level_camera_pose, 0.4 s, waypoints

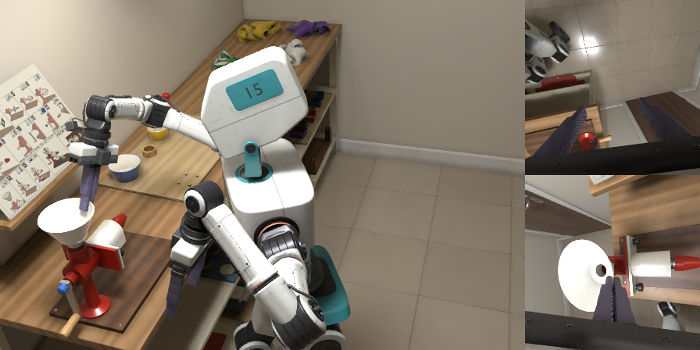R -527 927 1258, -26 89 -39, 50 47 73, 3. L -239 944 934, -30 95 -5, -31 -15 -94, 102. Base. Camera 1264, -4 56 82, 100 7 0
R368732565474589461550547573003 L440736483470595495469485406102 B500500500

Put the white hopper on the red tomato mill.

R368733565474588461550547573000
